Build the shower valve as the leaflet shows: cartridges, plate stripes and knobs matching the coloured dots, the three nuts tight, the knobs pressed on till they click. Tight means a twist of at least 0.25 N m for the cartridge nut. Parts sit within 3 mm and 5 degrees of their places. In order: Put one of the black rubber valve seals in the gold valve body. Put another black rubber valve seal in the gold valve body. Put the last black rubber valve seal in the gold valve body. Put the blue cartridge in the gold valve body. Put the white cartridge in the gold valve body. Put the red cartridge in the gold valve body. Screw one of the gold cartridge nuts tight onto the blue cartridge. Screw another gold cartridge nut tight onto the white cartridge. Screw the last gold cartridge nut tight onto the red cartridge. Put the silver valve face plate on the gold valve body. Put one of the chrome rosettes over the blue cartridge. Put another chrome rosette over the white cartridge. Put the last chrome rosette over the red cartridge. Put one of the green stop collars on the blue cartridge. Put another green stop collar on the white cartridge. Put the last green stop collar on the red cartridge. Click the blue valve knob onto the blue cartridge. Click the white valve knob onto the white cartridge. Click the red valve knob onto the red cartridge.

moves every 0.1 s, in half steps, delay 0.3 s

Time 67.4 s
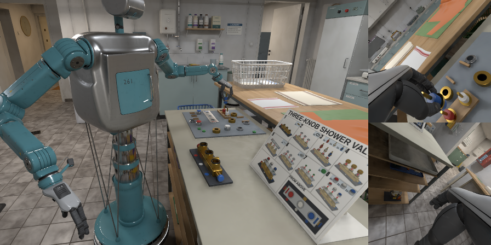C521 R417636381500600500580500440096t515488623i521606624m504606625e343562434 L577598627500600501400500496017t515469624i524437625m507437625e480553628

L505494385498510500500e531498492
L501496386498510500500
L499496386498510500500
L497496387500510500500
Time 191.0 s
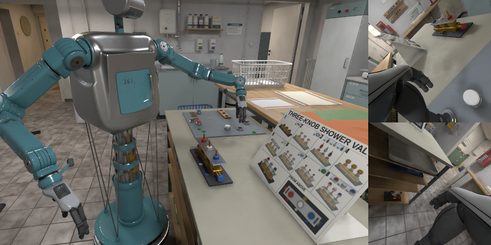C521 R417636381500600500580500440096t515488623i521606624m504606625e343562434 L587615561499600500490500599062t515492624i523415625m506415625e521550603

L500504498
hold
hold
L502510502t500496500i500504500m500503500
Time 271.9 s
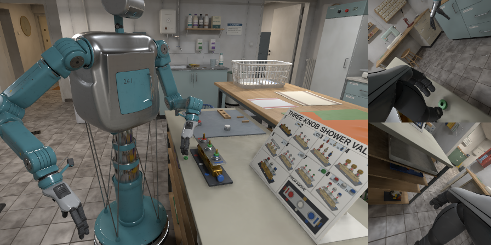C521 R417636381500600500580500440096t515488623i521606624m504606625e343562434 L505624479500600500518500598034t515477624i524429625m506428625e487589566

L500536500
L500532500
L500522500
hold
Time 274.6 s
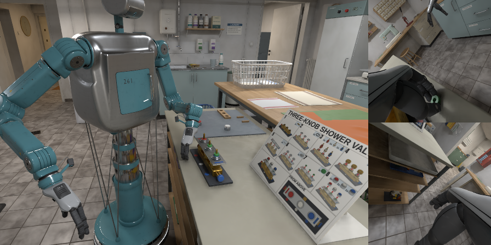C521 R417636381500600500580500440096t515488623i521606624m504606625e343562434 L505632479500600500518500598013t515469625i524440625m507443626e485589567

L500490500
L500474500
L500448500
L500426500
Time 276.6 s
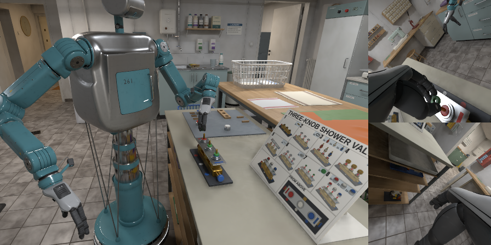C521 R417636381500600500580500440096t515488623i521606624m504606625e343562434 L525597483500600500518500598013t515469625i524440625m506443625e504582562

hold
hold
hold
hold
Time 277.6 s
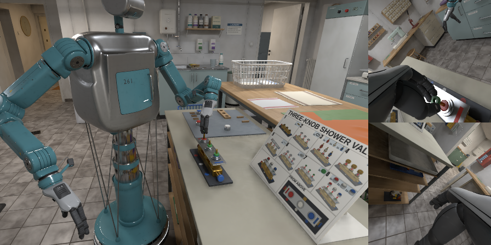C521 R417636381500600500580500440096t515488623i521606624m504606625e343562434 L526600483500600500518500598013t514469625i524440626m506443626e504582563

L500512500
L500512500
L500512500
L500512500t502492498m500504498
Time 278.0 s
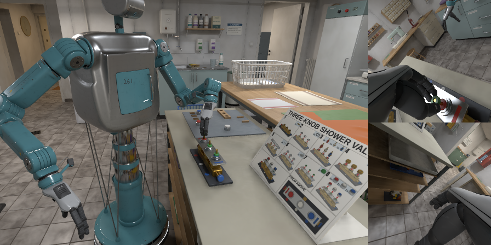C521 R417636381500600500580500440096t515488623i521606624m504606625e343562434 L526603483500600500518500598013t514469625i524441626m506443626e503582563

L500512500
L500512500
L500512500
L500512500
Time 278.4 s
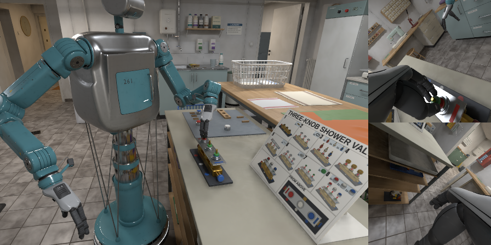C521 R417636381500600500580500440096t515488623i521606624m504606625e343562434 L526605483500600500518500598013t515469625i524441626m506443626e502583564

hold
hold
Lt500493498i499504499m500503499
L500500500t500497499i500502499m500501499
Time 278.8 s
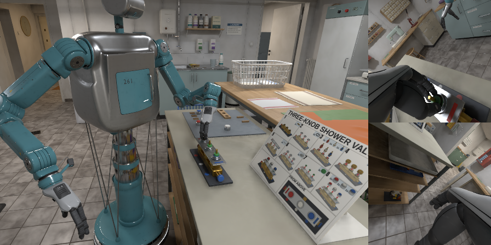C521 R417636381500600500580500440096t515488623i521606624m504606625e343562434 L526607483500600500518500598013t515469625i524440626m506443625e501583564

L500498500t500501500i500499500m500499500
L500496500t500501500m500499500e495502495
L500484500t500501500i500498500m500498500
L500470500t500502500i500497500m500498500
L500456500t500504500i500495500m500495500
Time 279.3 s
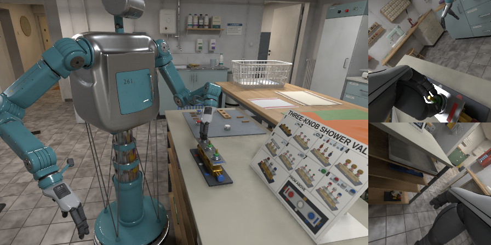C521 R417636381500600500580500440096t515488623i521606624m504606625e343562434 L526607483500600500518500598015t515471625i524440626m507442625e501583564

L501450504t500508500i500490500m500488500
L500464520t500512500i500487500m500484500
L500482541500498500500t500513500i500486500m500484500
L501494571500496500500t500508500
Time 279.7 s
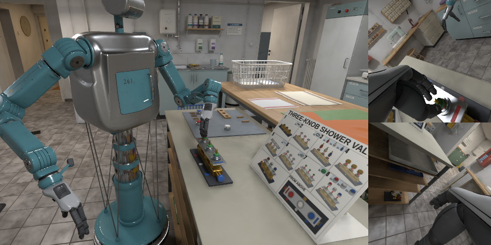C521 R417636381500600500580500440096t515488623i521606624m504606625e343562434 L526602483500600500518500598020t515473625i524436626m507439625e502582563

L504498595500496500500
L504502607500496500500e472500589
L503502611502494502500e464496590
L503504613502494502500e461488593
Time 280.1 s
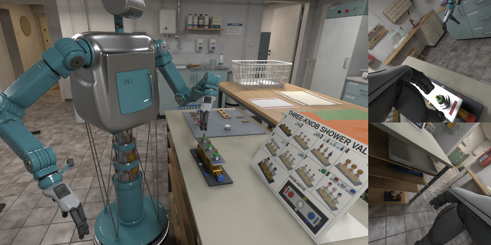C521 R417636381500600500580500440096t515488623i521606624m504606625e343562434 L526596492500600500517500599051t515486625i524421626m507421626e503582569

L503504613e457484594
L504504615500496500500e451480587
L503504613502494500500e446478579
L503506613502494500500e442478568
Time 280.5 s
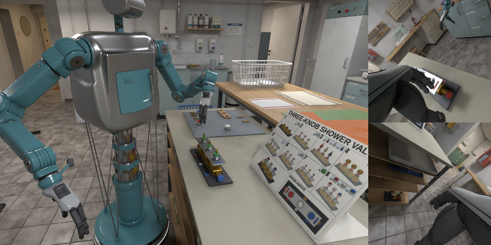C521 R417636381500600500580500440096t515488623i521606624m504606625e343562434 L527596512500600500513500599053t515487625i524420626m507419625e496581589

L503508613e440478558
L504508615500496502500e440478548
L504508615502494502500
L502510616502494500500
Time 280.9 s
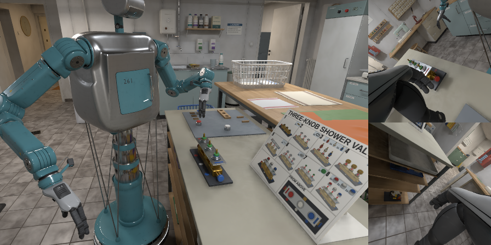C521 R417636381500600500580500440096t515488623i521606624m504606625e343562434 L527597536501600500510500600053t515487625i524420626m507419625e484577606

L503512613502494500500
L504512615500494502500
L504512615500494502500
L503514613502494500500
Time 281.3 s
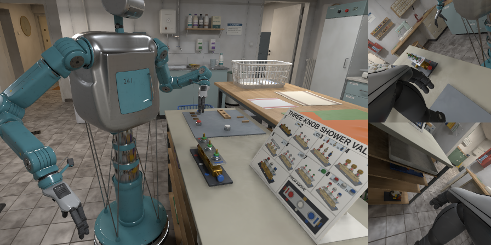C521 R417636381500600500580500440096t515488623i521606624m504606625e343562434 L528599563501600500506500600053t515487625i524420626m507419625e472572615

L501516614502496500500e482464532
L503516613502496500500e488462533
L504516615502494500500
L503520613502494500500
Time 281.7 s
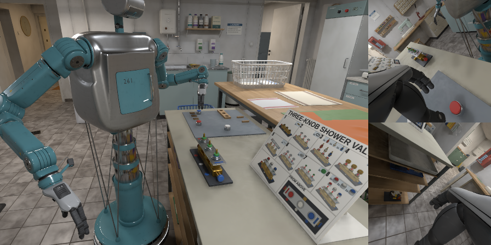C521 R417636381500600500580500440096t515488623i521606624m504606625e343562434 L528601587500600499502501600053t515487625i524420626m507419625e464567620

L503522611502494502500
L503528611
L502532607502496500500
L502540595502494500500
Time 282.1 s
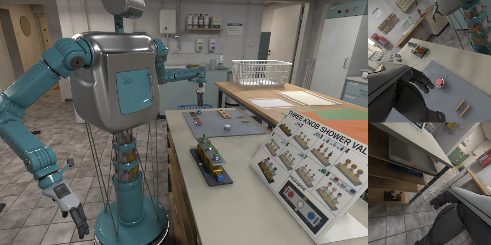C521 R417636381500600500580500440096t515488623i521606624m504606625e343562434 L529605612501600499499501600053t515487625i524420626m507419625e463561625

L502546577
L503544546
L500534520
L499520504
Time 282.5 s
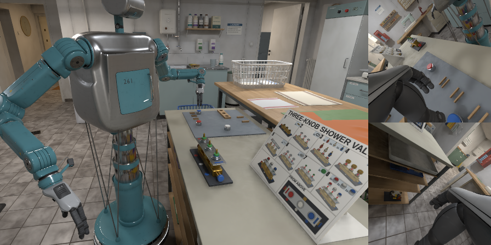C521 R417636381500600500580500440096t515488623i521606624m504606625e343562434 L529611634501600499495501600053t515487625i524420626m507419625e470556628

hold
hold
hold
L502512498
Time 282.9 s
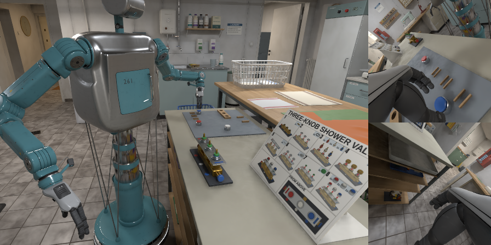C521 R417636381500600500580500440096t515488623i521606624m504606625e343562434 L529618640500600500495500600053t515487625i524420626m507419625e475556628

L503526495
L503538495
L504544497
L502536500
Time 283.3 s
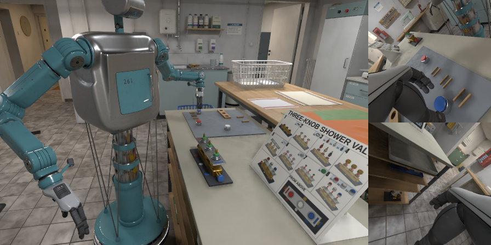C521 R417636381500600500580500440096t515488623i521606624m504606625e343562434 L530619640500600500495500600053t515487625i524420626m507419625e475556627

L500524500
hold
L500504500
hold
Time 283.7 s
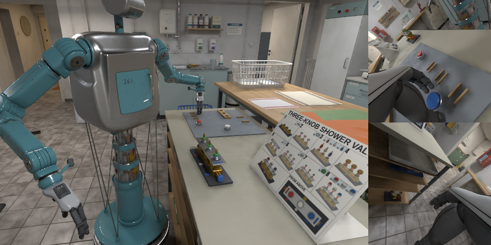C521 R417636381500600500580500440096t515488623i521606624m504606625e343562434 L530627639500600500495500600053t515487625i524420626m507419625e479559625

hold
Lt500496500i500503500m500503500
Lt500493500i500505500m500505500
Li500505500m500505500
Lt500495500i500506500m500505500
Lt500495500i500506500m500505500
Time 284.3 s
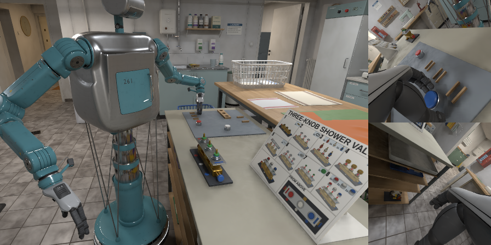C521 R417636381500600500580500440096t515488623i521606624m504606625e343562434 L530629639500600500495500600051t515486625i524420626m507420625e479559625

Lt500495500i500506500m500505500
Lt500495500i500506500m500505500
Lt500499500i500506500m500502500
Lt500494498i499503499m500502499
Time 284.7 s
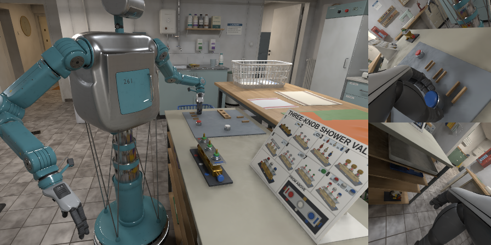C521 R417636381500600500580500440096t515488623i521606624m504606625e343562434 L530628639500600500495500600037t515479625i524428626m507427625e479559625

Lt501486497i499505498m500505498
Lt502479494i498507497m499508497
Li499509498m499509497
L502498500t502481495i499510498
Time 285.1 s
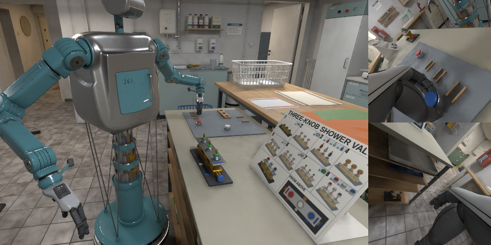C521 R417636381500600500580500440096t515488623i521606624m504606625e343562434 L530628639500600500495500600032t515478625i524432626m507430626e479559625

L502486500
L502472498
L499454482
L499438462
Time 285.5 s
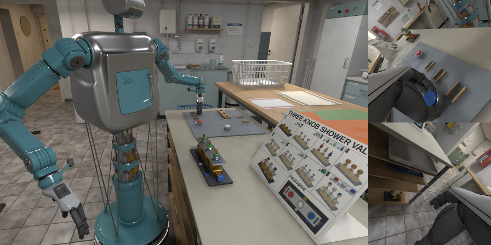C521 R417636381500600500580500440096t515488623i521606624m504606625e343562434 L530628639500600500495500600030t515475624i524431625m506430625e479559625

L499438433
L501446410
L503456396
L504464391e473514489
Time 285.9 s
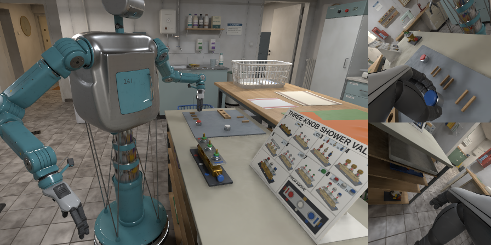C521 R417636381500600500580500440096t515488623i521606624m504606625e343562434 L530619636500600501495499600030t515475624i525431626m506430625e473558626

L503470389
L503474389
L503478387
L505480385
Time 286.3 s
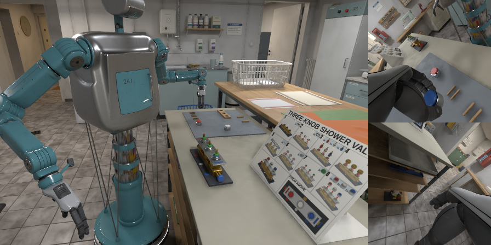C521 R417636381500600500580500440096t515488623i521606624m504606625e343562434 L531609615500600501494499600030t515475624i525431626m506430625e465561624

L505482385
L503482385
L503484387
L505484387
